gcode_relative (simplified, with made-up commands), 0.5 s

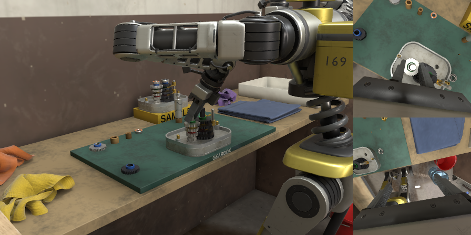R 280 -270 1139, 0 0 -100, 0 -100 0, 110. L 351 114 928, 48 15 -87, 30 -96 0, 34. Base. Camera -356 856 1228, 69 -66 -28, -70 -72 -3

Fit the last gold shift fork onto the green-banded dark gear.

T2 G91 G1 X14.2 Y-20.7 Z42.7 A0.0 B0.0 C-1.5 S31.7
